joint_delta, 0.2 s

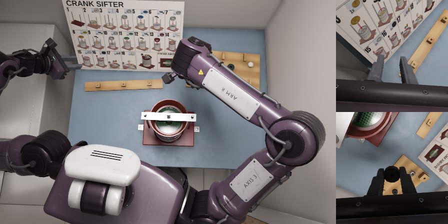R joints 137 18 -118 104 -69 40 -155, 443 -55 233, 1 0 -100, 53 85 0, 28. L joints 125 118 -115 126 -69 7 -113, 401 377 126, 52 -36 -78, -57 -82 1, 29. Torso joints 719. Base. Camera 115 -102 1109, 22 9 -97, 35 -94 0

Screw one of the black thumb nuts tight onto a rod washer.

R533490559551503539469472 L500499500500500499501500 B500500500
